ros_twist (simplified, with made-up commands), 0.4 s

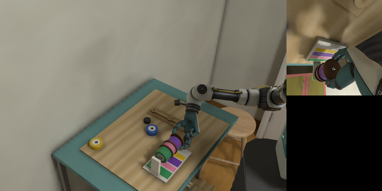R 393 -222 94, 45 90 -1, -45 22 -87, 60, tips 15 9 124, 24 84 126, 6 85 126, -10 43 56, -22 42 51. Base. Camera 367 663 1021, 16 -77 -62, -98 -21 2

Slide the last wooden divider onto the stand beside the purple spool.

twist: {linear: {x: 0.014, y: 0.029, z: -0.002}, angular: {x: 0.00, y: 0.00, z: 0.00}}
gripper: {position: 0.045}
thumb: {thumb_x: 0.000, thumb_y: 0.000, thumb_z: 0.000}
index: {index_x: 0.000, index_y: 0.000, index_z: 0.000}
middle: {middle_x: 0.000, middle_y: 0.000, middle_z: 0.000}
ring: {ring_x: 0.000, ring_y: 0.000, ring_z: 0.000}
little: {little_x: 0.000, little_y: 0.000, little_z: 0.000}
cmd_vel: {linear: {x: 0.000, y: 0.000}, angular: {z: 0.000}}
